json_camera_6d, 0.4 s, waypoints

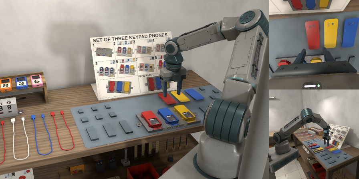R 170 16 1455, -1 90 44, 93 -15 32, 59. Base. Camera 716, 2 -90 -44
{"arm": {"position": [0.170, 0.016, 1.455], "rotation": [-0.357, -0.416, 0.836, 0.934, -0.153, 0.323], "gripper": 0.059}, "base": [0.000, 0.000, 0.000]}

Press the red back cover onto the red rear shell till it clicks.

{"arm": {"position": [0.154, 0.010, 1.495], "rotation": [-0.358, -0.422, 0.833, 0.934, -0.155, 0.322], "gripper": 0.059}, "base": [0.000, 0.000, 0.000]}
